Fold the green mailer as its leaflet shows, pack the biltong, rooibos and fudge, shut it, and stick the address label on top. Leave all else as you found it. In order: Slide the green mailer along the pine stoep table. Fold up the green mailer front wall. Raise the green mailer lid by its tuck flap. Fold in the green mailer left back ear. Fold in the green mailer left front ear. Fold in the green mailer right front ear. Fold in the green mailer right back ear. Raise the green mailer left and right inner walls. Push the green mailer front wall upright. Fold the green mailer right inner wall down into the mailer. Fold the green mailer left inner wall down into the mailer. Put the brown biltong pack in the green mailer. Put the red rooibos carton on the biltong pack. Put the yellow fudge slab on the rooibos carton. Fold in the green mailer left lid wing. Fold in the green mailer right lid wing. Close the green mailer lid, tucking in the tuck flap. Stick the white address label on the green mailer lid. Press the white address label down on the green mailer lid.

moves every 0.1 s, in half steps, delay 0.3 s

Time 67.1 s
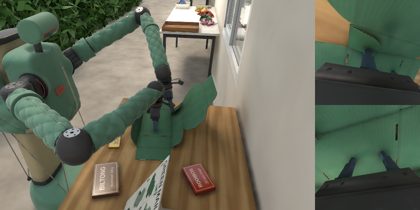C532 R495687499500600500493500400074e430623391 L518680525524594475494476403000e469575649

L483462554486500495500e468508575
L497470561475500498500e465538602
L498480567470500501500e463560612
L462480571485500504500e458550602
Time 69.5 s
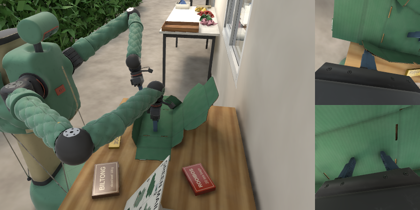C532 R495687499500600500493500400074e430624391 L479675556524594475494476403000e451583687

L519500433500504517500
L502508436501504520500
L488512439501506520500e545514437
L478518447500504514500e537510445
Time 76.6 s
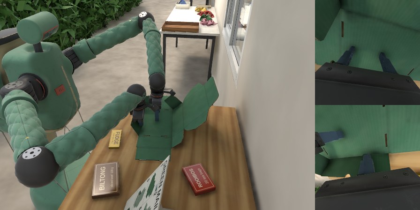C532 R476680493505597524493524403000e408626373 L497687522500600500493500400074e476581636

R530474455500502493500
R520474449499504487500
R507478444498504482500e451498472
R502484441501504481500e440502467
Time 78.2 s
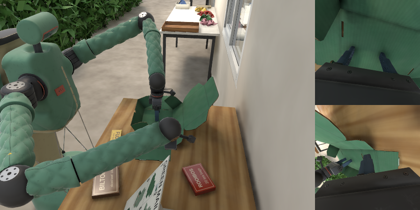C532 R520672451509574567495567426000e401640369 L497687522500600500493500400074e476581636

R499522533
R496530541
R496534541
R494524534
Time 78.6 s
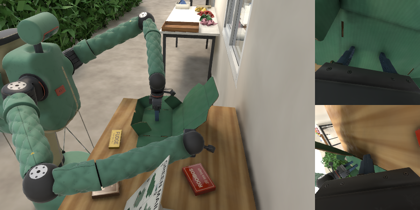C532 R531677454505567574496575434000e408644374 L497687522500600500493500400074e476581636

R475490515495504497500
R454456500490508493500
R439442505485512490500e452462467
R435448524480514487500e459456472
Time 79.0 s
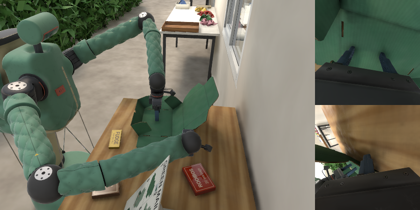C532 R530683462506567574495574433000e408646374 L497687522500600500493500400074e476581636

R445460542467516480500e476444482
R456474555455518477500e500444500
R467480567450514481500e533440520
R476498571450508488500e561448539
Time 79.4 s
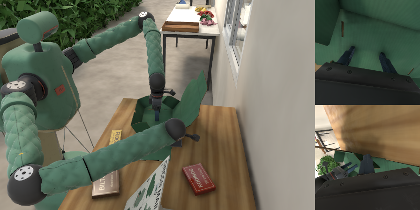C532 R518673464519575563495565424000e398635367 L497687522500600500493500400074e476582637

R489510573457502500500e584456557
R500520565469498510500e585474560
R511528556482498509500e574492555
R514532543e552508540
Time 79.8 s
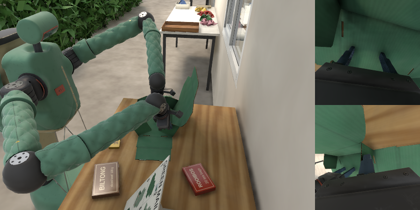C532 R512671478533589531494535407000e407623373 L497687522500600500493500400074e476581636

R518530531
R520522521
R514514512
R509508508
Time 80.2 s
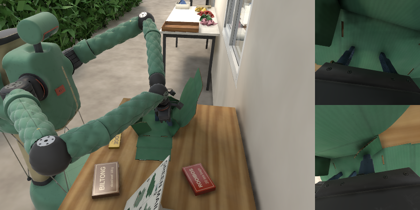C532 R515677489528594521493524403000e418622381 L497687522500600500493500400074e476581636

hold
hold
hold
hold
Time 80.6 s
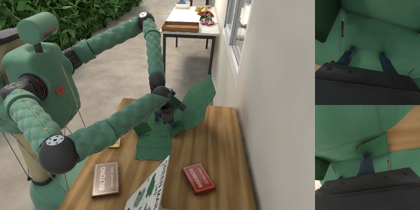C532 R518680491528594521493524403000e421623383 L497687522500600500493500400074e476581636

R497496501
R494492498
R482478488
R471464475
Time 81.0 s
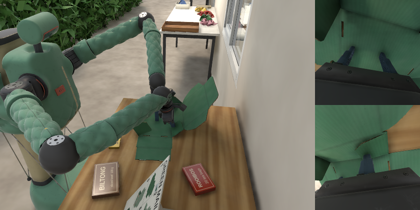C532 R518680491528594521493524403000e421623383 L497687522500600500493500400074e476581636

R473458462507500497500
R482462452513500495500
R493470439525500495500e437522455
R498478438530500499510 L496504502
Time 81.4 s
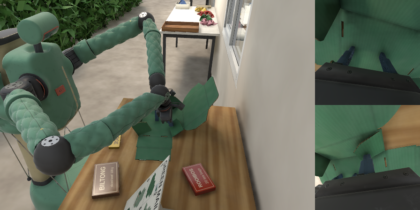C532 R514675487528593522493525403000e414622378 L497687522500600500493500400074e476581636

R490486443508498506500 L498460503e497488501
R479490449481496514524 L498406503500500500497e484462509
R467490456468496515500 L497368505e474450514
R463498455470496516516 L494374515e473460518
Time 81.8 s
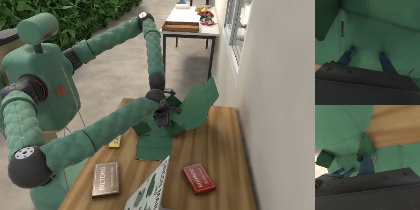C532 R512670474530588537494540409004e401625369 L497687522500600500493500400074e475580637

R468500454475496515500 L500396546499500502504e470474547
R472506459483498515515 L503432584497500501510e468496582
R473510465487498513500 L506464613494500501500e464516606
R471510468490498510516 L506482627494500501506e460528613
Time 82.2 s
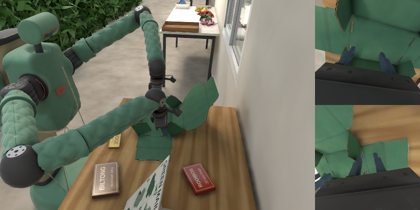C532 R505669463519596520493521403040e400619369 L497661524500600500493500400071e467569645

R471510471493500510500 L504504626e460536608
R471512468495500511516 L504520619497500501505e463546601
R474514468495498511500 L503554599497500501500e476554578
R475518469493498510508 L502588579497500501504e490560558
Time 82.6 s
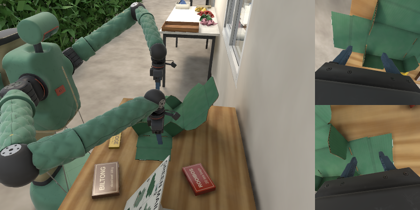C532 R499672456510599512493513401071e396619367 L499655548500600496493496400087e458573671

R479530474494500508500 L503610560e504562537
R483544482497500505500 L502610543498500499500e513558521
R490544490501500503500 L499580523497500501500e513544509
R493532500 L497546508497500501500
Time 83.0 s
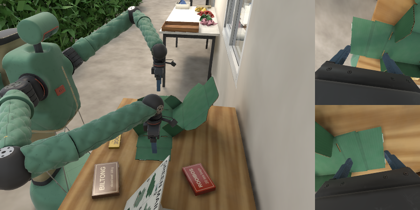C532 R494676449503600508493508401095e393620366 L500669567499600494493494400096e453585686

R497520505502500501500 L497522498
R498514506 L498514496498500499500
R500510507 L499510494
R499506512 L498506492
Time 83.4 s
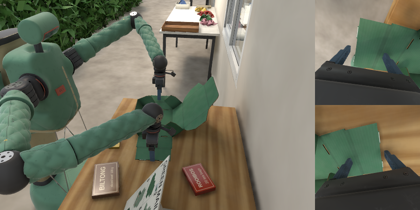C532 R492684447501600508493508401095e392624365 L500685572499600492493492401096e454591688

R499504516498500499500 L497504486503500499500
R500504522496498499500 L497502483506500499500
L498500489
hold
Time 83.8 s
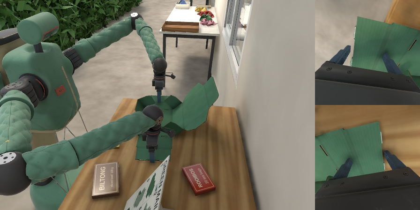C532 R492686448500600508493508401095e394624366 L500687570499600492493492401096e456592686

R498500513
hold
hold
R499500512500500500500 L496498495503500499500
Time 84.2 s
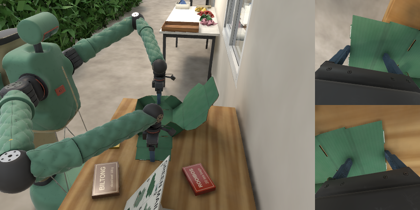C532 R493687450500600504493504400097e395623367 L500687568500600495493495400097e457591683

R499502512496500499500 L497500493507500500500
R499500512496500499500 L497500493507500500500
R499502512496500499500 L497502493507500500500
R498500513490500500500 L498500492513500499500e522482457
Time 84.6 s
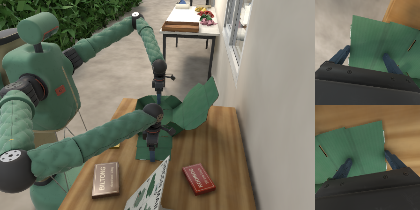C532 R493687450500600502493502400097e397623367 L500687569500600498493498400098e458589681

R499496516480500501500 L497496491520500499500
R499494516474500502500 L498494489527500499500
R499494519472500503500 L497494486530500499500e539488428
R498494521472500503500 L498494484528500497500e540506433
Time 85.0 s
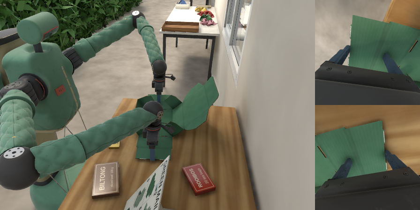C532 R493686450500600493493493400097e401621370 L500686569501600507493507400097e461584675

R499492523474500502500 L497494483524500500500e535504437
R499490526487500501500 L497492479513500499500
R499488530497498501500 L497488476503500499500
R499486530 L496486473
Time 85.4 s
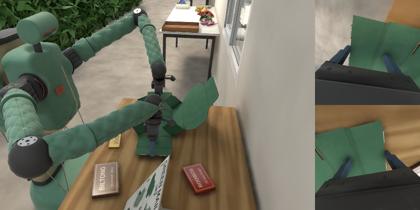C532 R493683451498596471493471405095e409615376 L500683568502596529494529405096e466581662

R499484533 L496482473
R499492526 L496492478
R499502519507500500506
L497508493493500500506
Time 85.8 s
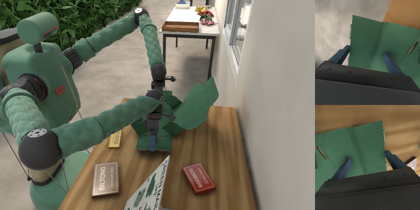C532 R493679454498594465493465407098e413612379 L500679565502593535494536407099e467578657

L497508493
hold
hold
hold
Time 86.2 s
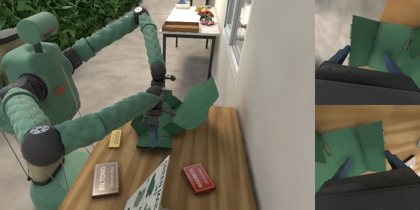C532 R493678455498593464493464407098e414612379 L500678563503593536494536407099e467578656

R497518498 L498516506
R497526483 L498524521490500500500
R497530479513500499500 L499528526487500501500
R498524482520500499500 L499524523482500502500
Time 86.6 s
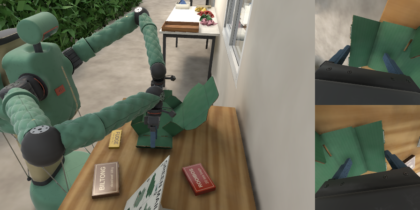C532 R493678454498593464493464407097e413612379 L500679564503593536494536407098e467578657

R497520483530500499500e458528466 L499522523470500501500e481542571
R496522481534500496510 L499522526466500501500
R496518485528500497500 L498520521470500501500
R498514496520500499500 L498516506477500501500
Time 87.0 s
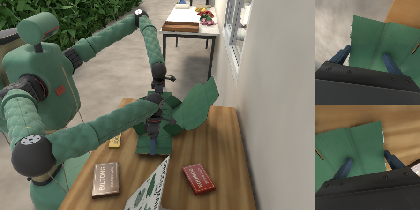C532 R493684450498598480493480402095e405617372 L500684568501598521494521402095e464585670

R500510514509500501490 L500510490
R500504524499500502500 L499504480
R501498520486500500500 L498498482513500499500
R499494512477500499500 L498494489523500499500
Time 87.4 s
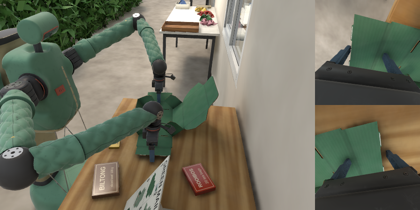C532 R492686449500600497493497400104e398622368 L500686570500600503493503400095e460592681

R499490512470500501500 L498490489530500499500e535462420
R499490512470500501500 L497486486530500499500e532462418
R499494512480498501500 L497478479513500499500e520478446
L496468473493502500480
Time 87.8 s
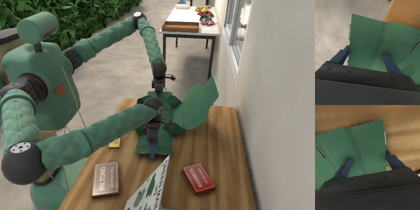C532 R493684451499598482493482402094e404619372 L500684568501598518494518402095e464586671

L496458473468502500500
L497454476453500502460
L497462486454500503467
L498476492467500502469e483532546
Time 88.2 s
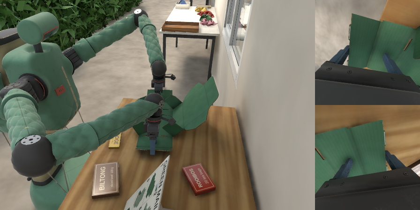C532 R493683451498597474493474404093e408616375 L500678563501599516493516402083e464583669

L498496492
R498502503500500500500 L498510496497500501469
R499488512506500499500 L498516506506500499500
R499470523514500500481 L500514514507500500500
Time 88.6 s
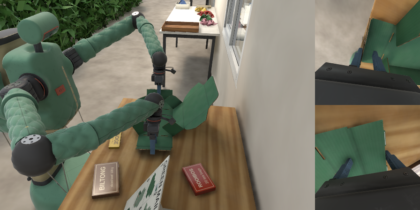C532 R493683452499597474493474404094e408616374 L500673561499600493494493400031e459589681

R500456529532500500500e485502490 L497510508503500499500
R500454524546500497460
R499466519543500498474
R498478513530500499473
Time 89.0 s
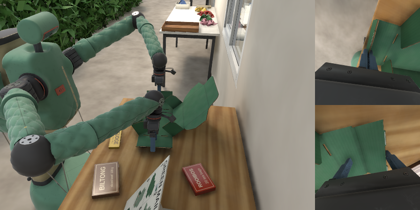C532 R493678455499599485493485401076e406616373 L500675563500600498493498400003e459588680

R500494510
R499508504503500499470
R498516496496500499500
R498514489493500500500
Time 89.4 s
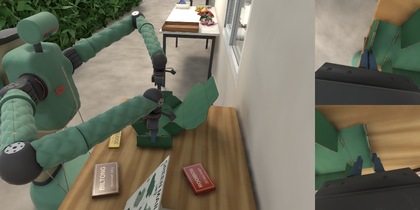C532 R493673458500600507493507401029e400619369 L500675563500600498493498400002e459589680

R498508496
R497508498
hold
hold
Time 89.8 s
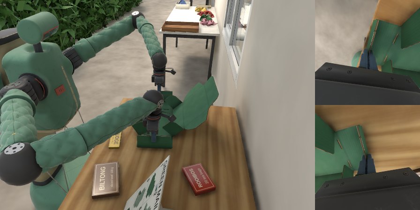C532 R493675457501600503493503400002e400619369 L500675563500600498493498400002e459589680

R497508501
hold
R497506501 L498506496
R499492502 L498492496
R498476503 L497476493
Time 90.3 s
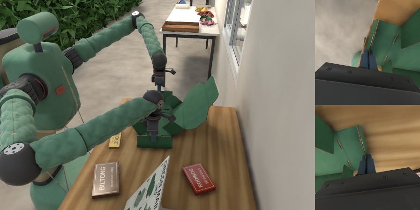C532 R493675456501600504493504400002e399619369 L500675563500600498493498400002e459589680

R497456512496500499500e517478514 L496458488501500498500e504480483
R497446522493500500500e527468521 L495446479506500499500e509466465
R498442535490500500500 L495442468510500500500
R500444546487500501500 L495446458513500499500
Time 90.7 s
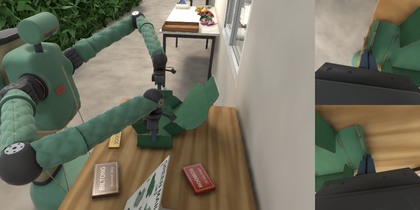C532 R493671457500600502493502400002e400617370 L500671562500600499493499400002e459586679

R502452557484500502500 L495452446513500499500
R502458564484500502500 L495460439513500499500e528462413
R502472562490500500500 L496472442510500500500
R501482556494500501500 L497482447506500499500
